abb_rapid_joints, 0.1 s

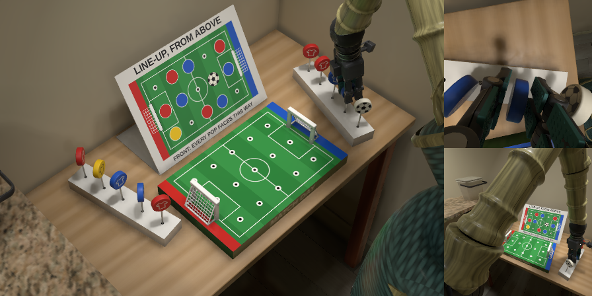R joints 140 19 -29 112 -12 -25 102, 550 -607 118, -11 -15 -98, -82 58 0, 29. Torso joints 668. Camera 10 685 1462, 39 -52 -76, -79 -61 0
MoveAbsJ [139.7,18.9,-29.4,112.2,-11.9,-25.2,102.2], vmax, fine, tool0;
g_MoveTo 28.7;
Set_torso [667.9];

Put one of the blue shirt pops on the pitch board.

MoveAbsJ [139.7,18.9,-29.4,112.2,-11.9,-25.3,102.2], vmax, fine, tool0;
g_MoveTo 11.7;
